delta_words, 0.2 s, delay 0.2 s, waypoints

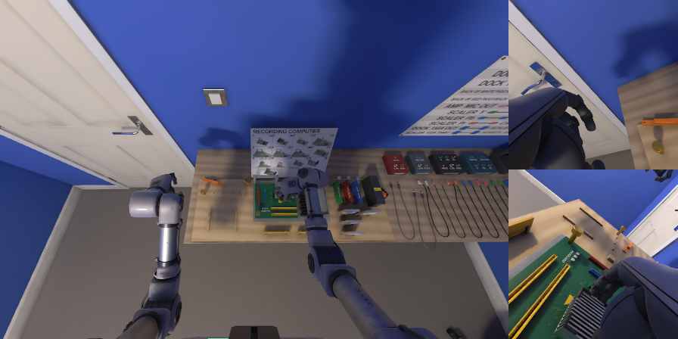R 164 864 243, 0 100 0, -100 0 0, 56, tips 16 11 124, 24 82 125, 5 83 125, -12 43 56, -28 40 51. L -330 680 213, 0 100 0, 34 0 -94, 22, tips 16 -21 108, 23 -72 110, 5 -43 74, -11 -41 66, -27 -37 60. Base. Head 0 66. Camera 926, 0 91 41, 100 0 0

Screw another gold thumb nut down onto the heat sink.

R up 3 open 7t499496500i500504500m500504500r500497509l500497507 L up 1 tipaway 0 open 1t500501500i500500500m500500499r500500499l500500499 B500499500 E501500
